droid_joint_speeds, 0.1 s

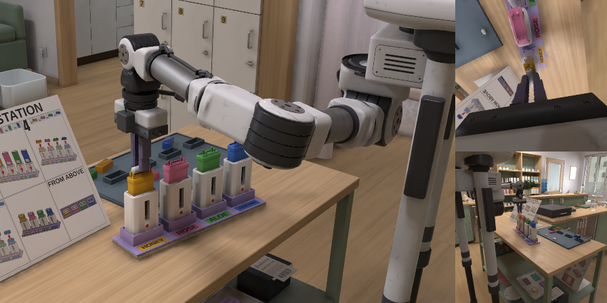R joints -85 100 79 113 -103 -96 83, 633 206 181, 0 0 -100, -93 38 0, 11. Torso joints 664. Base. Camera 18 1185 702, 37 -84 -39, -91 -42 5

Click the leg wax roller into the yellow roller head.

[0.00, -0.04, 0.04, 0.02, 0.05, 0.03, 0.00, 1.00, 0.000, 0.000, 0.000, 0.00]
